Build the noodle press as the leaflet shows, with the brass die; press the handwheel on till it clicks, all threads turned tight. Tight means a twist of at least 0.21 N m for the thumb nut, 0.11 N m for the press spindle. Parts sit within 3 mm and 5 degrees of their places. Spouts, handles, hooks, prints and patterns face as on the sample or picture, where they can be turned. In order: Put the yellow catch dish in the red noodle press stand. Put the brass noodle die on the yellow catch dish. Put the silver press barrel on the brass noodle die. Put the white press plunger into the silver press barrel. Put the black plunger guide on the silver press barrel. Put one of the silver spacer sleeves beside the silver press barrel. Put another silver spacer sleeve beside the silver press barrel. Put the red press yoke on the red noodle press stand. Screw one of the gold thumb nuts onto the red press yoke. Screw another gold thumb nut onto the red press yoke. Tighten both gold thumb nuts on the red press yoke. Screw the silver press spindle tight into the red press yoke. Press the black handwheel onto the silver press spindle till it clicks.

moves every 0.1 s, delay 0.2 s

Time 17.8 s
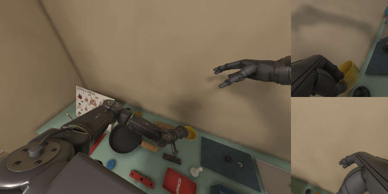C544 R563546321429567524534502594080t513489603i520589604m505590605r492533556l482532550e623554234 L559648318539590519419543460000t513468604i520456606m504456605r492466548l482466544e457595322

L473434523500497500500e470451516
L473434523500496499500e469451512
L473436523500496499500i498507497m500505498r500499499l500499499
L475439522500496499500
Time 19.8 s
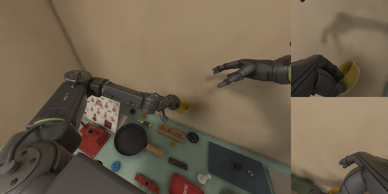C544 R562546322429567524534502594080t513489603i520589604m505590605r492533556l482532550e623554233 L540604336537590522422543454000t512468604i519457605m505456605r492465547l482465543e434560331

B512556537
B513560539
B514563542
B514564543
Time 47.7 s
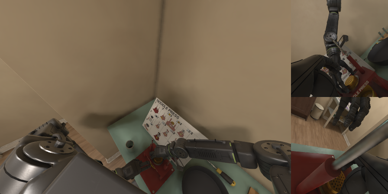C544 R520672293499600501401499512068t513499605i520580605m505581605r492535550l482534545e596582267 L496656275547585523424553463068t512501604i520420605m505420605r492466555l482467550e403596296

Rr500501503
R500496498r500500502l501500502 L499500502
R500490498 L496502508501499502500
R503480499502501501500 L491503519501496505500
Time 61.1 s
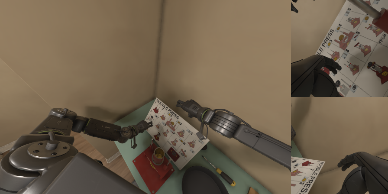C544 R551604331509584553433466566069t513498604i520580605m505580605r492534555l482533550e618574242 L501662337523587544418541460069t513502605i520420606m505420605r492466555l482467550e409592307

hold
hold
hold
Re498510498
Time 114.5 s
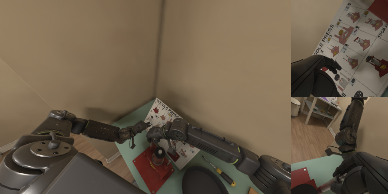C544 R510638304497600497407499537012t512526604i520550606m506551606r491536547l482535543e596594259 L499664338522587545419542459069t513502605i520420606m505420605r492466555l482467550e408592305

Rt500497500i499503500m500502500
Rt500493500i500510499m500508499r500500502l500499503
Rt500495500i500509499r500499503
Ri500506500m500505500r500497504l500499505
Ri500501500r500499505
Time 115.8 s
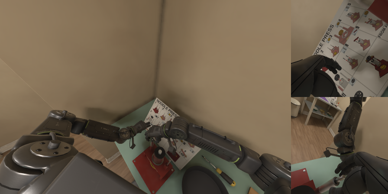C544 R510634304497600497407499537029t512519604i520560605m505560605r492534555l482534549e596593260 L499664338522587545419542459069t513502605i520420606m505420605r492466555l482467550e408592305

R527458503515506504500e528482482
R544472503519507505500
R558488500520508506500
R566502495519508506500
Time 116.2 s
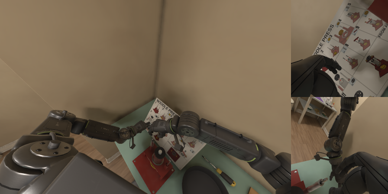C544 R515619306495600508409492541029t512519604i520560605m505560605r492534556l482533550e602587259 L499664338522587545419542459069t513502605i520420606m505420605r492466555l482467550e409592305

R569511490517508507500
R570517485515507506500
R569521481513507506500
R567523478511507506500
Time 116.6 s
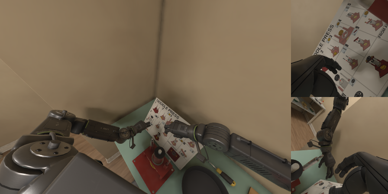C544 R535619305489595529414476545029t512519604i520560605m505560605r492534556l482533550e615585239 L498664338522587545419542459069t513502605i520420606m505420605r492466555l482467550e408592306

R564524476510507506500
R563525475508507506500
R563525475507508506500
R564526474506508505500
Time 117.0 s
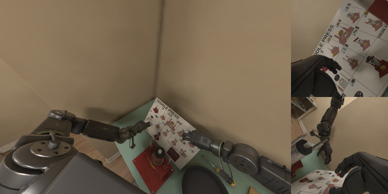C544 R556626299485590541419464547029t512519604i520560605m505560605r492534556l482533550e622578214 L499664338522587545419542459069t513502605i520420606m505420605r492466555l482467550e408592306

R563526472506508505500
R563525469505508505500e488504455
R561524468504509505500e487504460
R561524467503509505500e486507466
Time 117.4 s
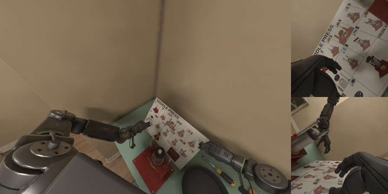C544 R576635291482586548426456551029t512519604i520560605m505560605r492534556l482533550e622575197 L499664338522587545419542459069t513502605i520420606m505420605r492466555l482467550e408592306

R560524466502509505500e485510470
R559524465500509505500e484514474
R558523463498510505500e482518476
R558523462496510505500e480522479
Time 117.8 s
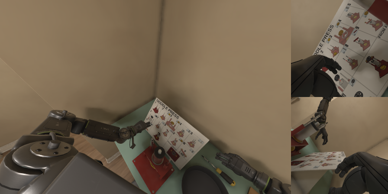C544 R596643281482583552434451557029t512519604i520560605m505560605r492534556l482533550e617577186 L499664338522587545419542459069t513502605i520420606m505420605r492466555l482467550e408592306

R557523461495511505500e480525483
R556523461493511505500e481526489
R556523461491512504500e482526493
R555522461490513504500e484524498
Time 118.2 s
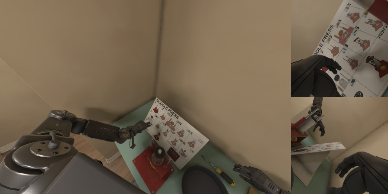C544 R616650269483584551444449565029t512519604i520560605m505560605r492534556l482533550e611583179 L499664338522587545419542459069t513502605i520420606m505420605r492466555l482467550e408592306

R554521461488515504500e488522502
R554520461486516503500e495513506
R551519463484517503500e502504508
R548517465483517502500e508496509
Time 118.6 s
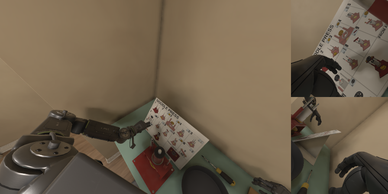C544 R635657256487589544457455578029t512519604i520560605m505560605r492534556l482533550e606591177 L499664338522587545419542459069t513502605i520420606m505420605r492466555l482467550e408592306

R544515469482518501500
R539513472481518500500
R534511476481518499500
R528509480482517498500
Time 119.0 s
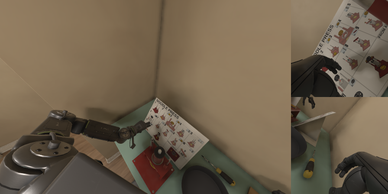C544 R651662245492595530474469592029t512519604i520560605m505560605r492534556l482533550e608591180 L499664338522587545419542459069t513502605i520420606m505420605r492466555l482467550e408592306

R522509485483516497500
R516510489483516497500
R509512493486513497500
R504514497491509498500
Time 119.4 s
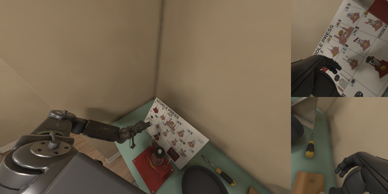C544 R660666238497599511492489599029t512519604i520560605m505560605r492534556l482533550e610587181 L499664338522587545419542459069t513502605i520420606m505420605r492466555l482467550e408592306

R501514499
hold
hold
hold
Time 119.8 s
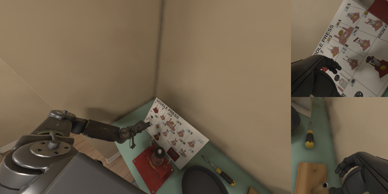C544 R663671236499600501502499600029t512519604i520560605m505560605r492534556l482533550e612586182 L499664338522587545419542459069t513502605i520420606m505420605r492466555l482467550e408592306

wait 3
R498499500
R497499500
hold
hold
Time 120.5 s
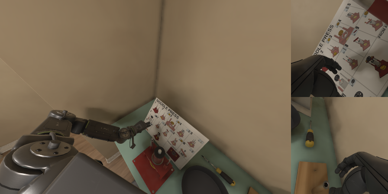C544 R662671237500600501502499600029t512519604i520560605m505560605r492534556l482533550e611587182 L498664338522587545419542459069t513502605i520420606m505420605r492466555l482467550e408592306

hold
R498505498
R497511497499500499500
R497518496
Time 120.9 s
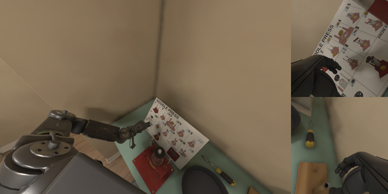C544 R662671237500600501502499600029t512519604i520560605m505560605r492534556l482533550e611587182 L499664338522587545419542459069t513502605i520420606m505420605r492466555l482467550e408592306

R497522497
R498522498
R498520499
R498513500
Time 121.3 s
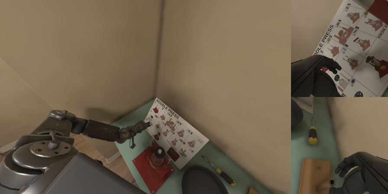C544 R662677236500600500502500600029t512519604i520560605m505560605r492534556l482533550e610591184 L499664338522587545419542459069t513502605i520420606m505420605r492466555l482467550e408592306

hold
hold
hold
hold
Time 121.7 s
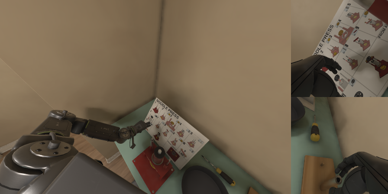C544 R661682236500600500502500600029t512519604i520560605m505560605r492534556l482533550e609595187 L498664338522587545419542459069t513502605i520420606m505420605r492466555l482467550e408592306

Rt500502500i500497500m500498500
Rt500505500i500495500m500495500
Ri500495500
Rt500504500i500495500m500495500
Rt500504500i500495500m500495500
Ri500495500m500495500
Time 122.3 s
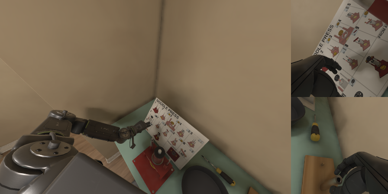C544 R661682236500600500502500600021t512523604i520556605m505556605r492534556l482533550e609596187 L498664338522587545419542459069t513502605i520420606m505420605r492466555l482467550e408592306

Rt500504500i500495500m500495500
Rt500499500i500499500m500495500
Rt501506499i500497499m500498499r500500499l501500499
Rt502513496i499495498m500496497r500500497l501500498
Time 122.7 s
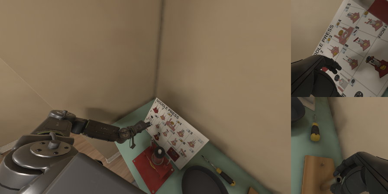C544 R661682236500600500502500600013t512525605i520551606m505551606r492534556l482533550e609596187 L499664338522587545419542459069t513502605i520420606m505420605r492466555l482467550e408592306

Rt502516495i499494498m500496497
Rt501514495l501500498
Rt501514495i498492497m500493497r500500498l501500498
Ri498491497r500500498
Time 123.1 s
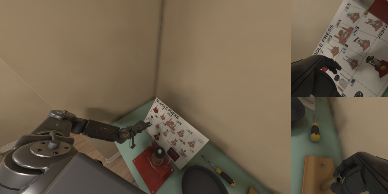C544 R661682236500600500502500600010t513527604i520550605m505550605r492534554l482533549e609596187 L499664338522587545419542459069t513502605i520420606m505420605r492466555l482467550e408592306

Rr500500498l500500498
hold
Rt502515495r500500498l500500498
R499496499t503515495m499492497r500500498
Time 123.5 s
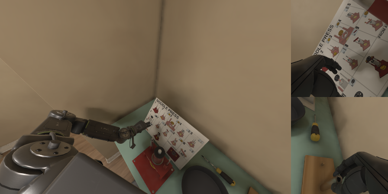C544 R661682236500600500502500600010t512527604i520550605m505551605r492534551l483533546e609596187 L499664338522587545419542459069t513502605i520420606m505420605r492466555l482467550e408592306

R499490499t503516495r500500498l500501498e504490494
R500481499r500501498e507482489
R499472499
R496466502500496500500
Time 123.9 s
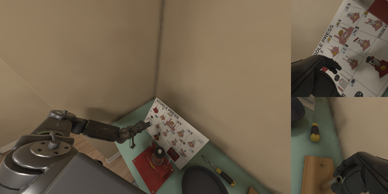C544 R661681236500600500502500600010t512527604i520550605m505550605r492534549l482533544e609595187 L498664338522587545419542459069t513502605i520420606m505420605r492466555l482467550e408592306

R491462506500490500500
R483461513500484500500
R473461521500480500500
R464461528500477500500r500501499l500501499e513462498
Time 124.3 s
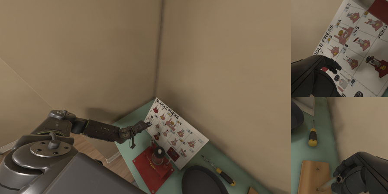C544 R661671236501600500498500600010t512528604i520550605m505550605r492535548l482534543e612586182 L498664338522587545419542459069t513502605i520420606m505420605r492466555l482467550e408592306

R456462533500477501500e513462502
R450463535500477501500e513462506
R446465536500478501500e510468506
R444466535501479501500e507476505
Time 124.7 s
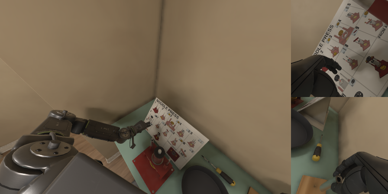C544 R651659244501600499475501597010t512528604i520550605m505550605r492535547l482535543e615574180 L498664338522587545419542459069t513502605i520420606m505420605r492466555l482467550e408592306

R443467535501481501500e506483507
R443467534501482501500
R443467532500482500500
R442468531500483500500
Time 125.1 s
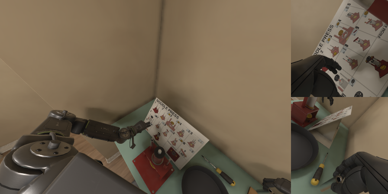C544 R634649256501600500453501588010t512528604i520550605m505550605r492535547l482535543e619565182 L498664338522587545419542459069t513502605i520420606m505420605r492466555l482467550e408592306

R441468529500483500500
R440468528501484501500e511467532
R439468526501484501500e509466536
R439468525500485501500
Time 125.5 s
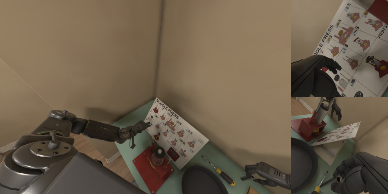C544 R616639267501600499437501578010t512528604i520550605m505550605r492535547l482535543e622557188 L498664338522587545419542459069t513502605i520420606m505420605r492466555l482467550e408593306

R438468523500485500500
R437468521500486500500
R437468520501486501500
R436468518501486501500
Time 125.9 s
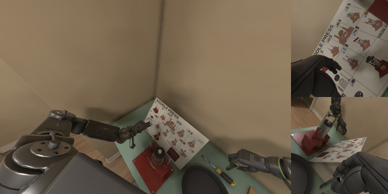C544 R597629275501600499424501566010t512528604i520550606m505550605r492535547l482535543e624545201 L498664338522587545419542459069t513502605i520420606m505420605r492466555l482467550e408592306

R436468516501486501500t501515495i498490497r499501500
R436468513500486501500
R435469510500486501500e482467550
R435469507500486500500e479470548
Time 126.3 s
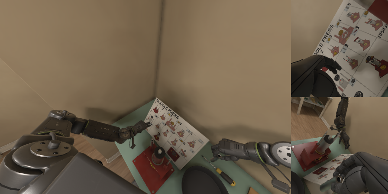C544 R576619282501600500415501553010t512528604i520550606m505550605r492536547l482535543e623533216 L498664338522587545419542459069t513502605i520420606m505420605r492466555l482467550e408592306

R434469505501486500500e476472546
R434470501501485500500e474474543
R433472496501485501500
R436481492501484501500e474487542
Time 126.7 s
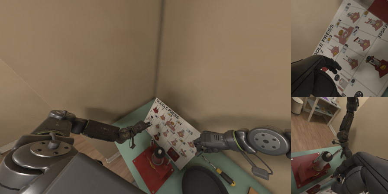C544 R556609285502600499408502539010t511528604i520550606m504550605r491536547l482535543e617523232 L499664338522587545419542459069t513502605i520420606m505420605r492466555l482467550e408592305

R442494488500483501500e482507542
R455506488500484501500e493525537
R473513492e502531526
R488513496501495501500e505527515
